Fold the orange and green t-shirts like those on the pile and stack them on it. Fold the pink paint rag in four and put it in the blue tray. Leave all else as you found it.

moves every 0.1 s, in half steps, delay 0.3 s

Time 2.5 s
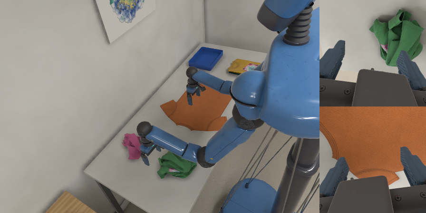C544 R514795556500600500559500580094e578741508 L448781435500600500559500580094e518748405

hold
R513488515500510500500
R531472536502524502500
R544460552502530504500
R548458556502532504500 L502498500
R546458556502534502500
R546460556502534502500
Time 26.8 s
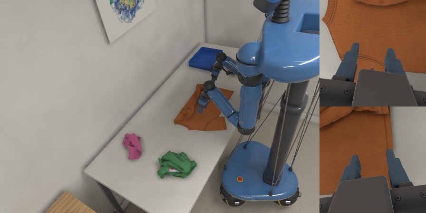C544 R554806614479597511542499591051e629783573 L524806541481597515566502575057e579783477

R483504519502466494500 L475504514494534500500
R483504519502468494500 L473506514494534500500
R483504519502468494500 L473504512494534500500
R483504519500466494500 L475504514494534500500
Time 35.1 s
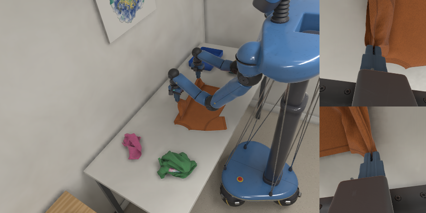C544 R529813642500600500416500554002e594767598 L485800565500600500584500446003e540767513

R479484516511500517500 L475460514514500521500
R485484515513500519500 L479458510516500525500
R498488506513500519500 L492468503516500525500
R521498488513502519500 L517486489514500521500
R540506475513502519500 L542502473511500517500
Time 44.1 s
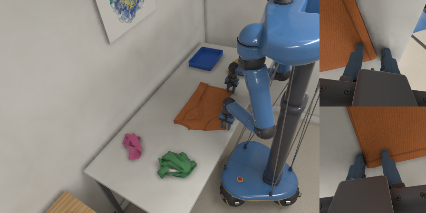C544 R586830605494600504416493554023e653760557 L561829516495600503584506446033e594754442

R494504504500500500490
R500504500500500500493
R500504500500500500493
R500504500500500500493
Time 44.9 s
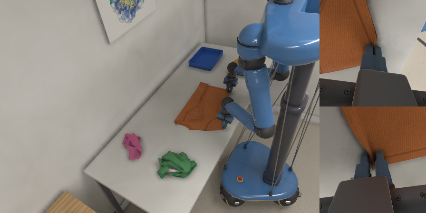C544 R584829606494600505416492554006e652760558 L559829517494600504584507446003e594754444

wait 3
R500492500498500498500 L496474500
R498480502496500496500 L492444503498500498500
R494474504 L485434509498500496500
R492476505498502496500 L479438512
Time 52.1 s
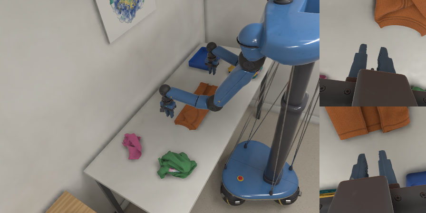C544 R557801635501600501416500554023e620759588 L472806535501600501584500446023e543752501

B500446501
B500447501
B500450501
L498500496 B500455501
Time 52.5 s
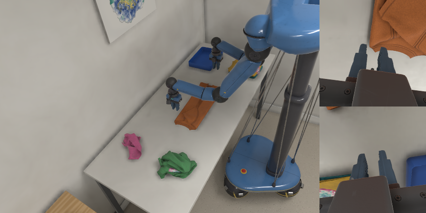C544 R570801654500600500416500554023e631759606 L484805555500600500584500446023e555752519

B500462500
B500472500
B500484500
hold
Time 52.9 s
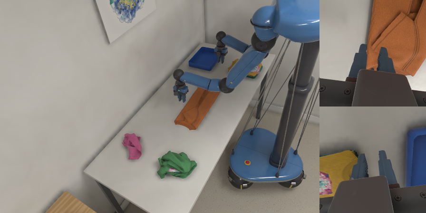C544 R580801671500600500416500554023e642759624 L495805572500600500584500446023e566752536

hold
hold
hold
hold
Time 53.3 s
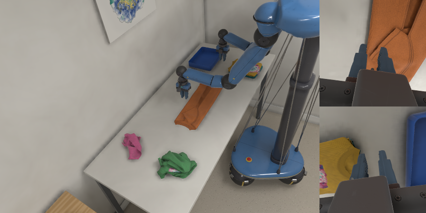C544 R583801675500600500416500554023e644759627 L497805575500600500584500446023e568752540

hold
hold
R500498500
hold
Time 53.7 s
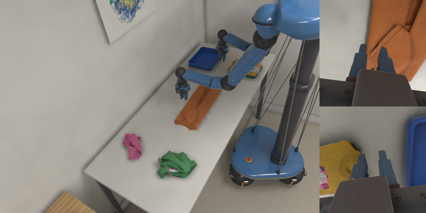C544 R582801674500600500416500554023e644759627 L497805575501600500584500446023e568752539

hold
R495504482498514504515 L511504519502486502515
R492510467496526506500 L523506540502474502500
R493512461496530506500 L529506546502470502500
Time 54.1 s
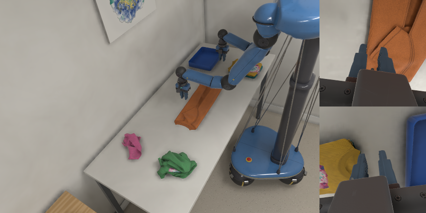C544 R582801674500600500416500554023e644759627 L497805575501600500584500446023e568752539

R491510459497532508500 L527506546504468504500
R489510459497532508500 L525508544504468504500
R489510459495532508500 L525508544504470502500
R489510459495532508500 L525508544504470502500
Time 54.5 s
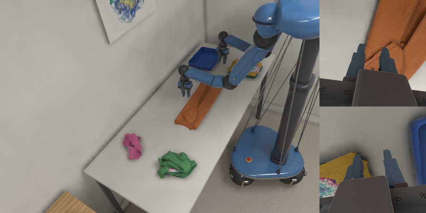C544 R580803666495600498430498571038e648760623 L502807584498600502594503466038e572753542

R489512459495530508500 L525508544504470502500
R489510461495530508500 L525508544504470502500
R491510461495530508500 L525508544504470504500
R489510461495532508500 L527508544504468504500
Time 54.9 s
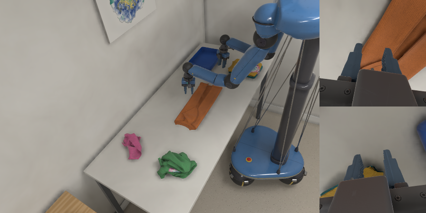C544 R577806657489599497449497586038e652761619 L508809594495600504599505489038e575753544

R489510461496532506500 L527508544504468502500
R489510461496530506500 L525508544504470502500
R491512461495530508500 L523508544504470502500
R489510461497532508500 L525508544504470502500
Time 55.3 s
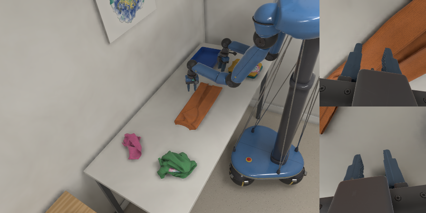C544 R575808649483598497472498596038e656762616 L514811604491600504599508513038e578753547

R489510461497532508500 L525508544504470504500
R489510461495530508500 L525508544504470504500
R491510461495530508500 L525506544504468502500
R491510463495532508500 L525506542504468502500
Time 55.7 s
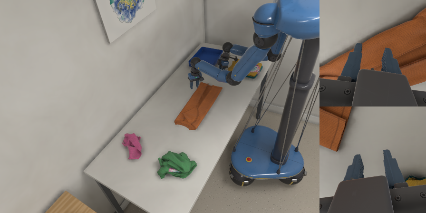C544 R573811640477597500496499600038e661762613 L519813614488599505593510536038e579752551

R489510463495532508500 L525508542504470502500
R491510461495530508500 L525508544504470502500
R491510461495530508500 L525508544504470504500
R491510463495532508500 L525508542504470504500
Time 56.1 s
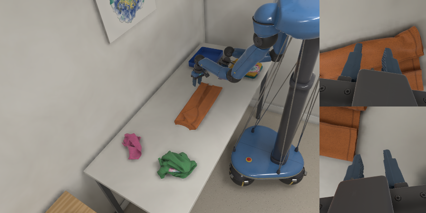C544 R570813632472596503520503598038e664762612 L525814623485599504581510557038e580751556

R491510463495532508500 L525506542504470502500
R491510461495530508500 L525508544504468502500
R491510465496528506500 L525506540504470502500
R494506479498518504500 L514504525502484502500
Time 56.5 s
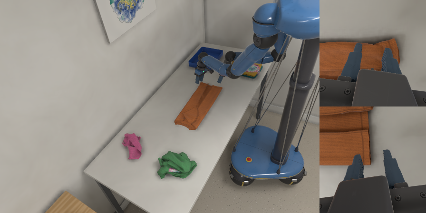C544 R568815623468594508543507590038e667762611 L530816633481598502565511575038e581747563

L504500506500496500500
L502498500
hold
L500500498500500500500
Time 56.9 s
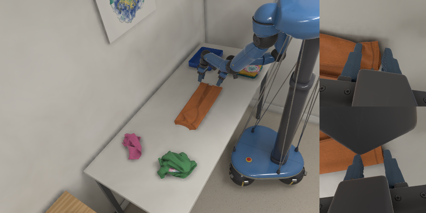C544 R567817618466593511554510583038e667762612 L533817639480598501554511583038e582744569

hold
R502500500
hold
L500500498
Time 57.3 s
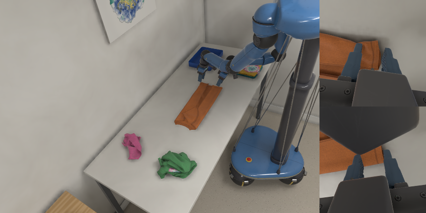C544 R567817618466593511554510583038e667762612 L533817639480598501554510583038e582744568

R500498500
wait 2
R500522500 L502522500
R500544500 L504544498
R500546500 L504546496
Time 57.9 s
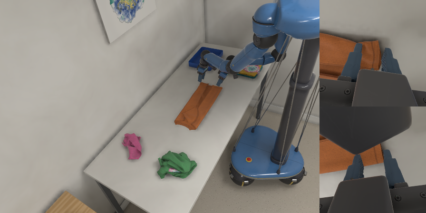C544 R567817618466593510554510584038e667762612 L533817638480598501554510583038e582745568

R500536500 L502538498
R502526500 L502526500
R502518500 L502516500
R502510500 L502510498
